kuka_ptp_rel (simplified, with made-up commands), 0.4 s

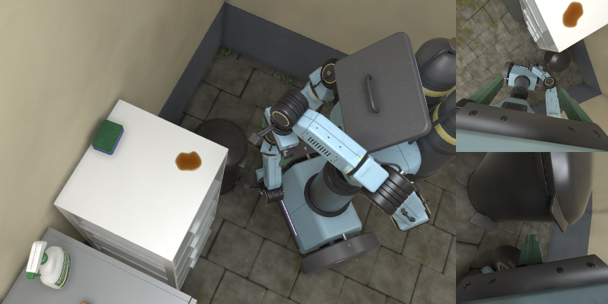R joints 35 2 -122 48 -134 89 85, 234 -222 312, -1 -78 -63, 1 -63 78, 0. L joints 150 -2 -115 66 -26 98 -122, 355 -38 1095, 0 0 -100, 0 -100 0, 110. Torso joints 64. Camera 741 375 2312, -20 -33 -92, -94 35 8

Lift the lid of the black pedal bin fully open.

R: PTP_REL {A1 1.69, A2 1.23, A3 1.48, A4 0.73, A5 1.53, A6 0.13, A7 -1.21}
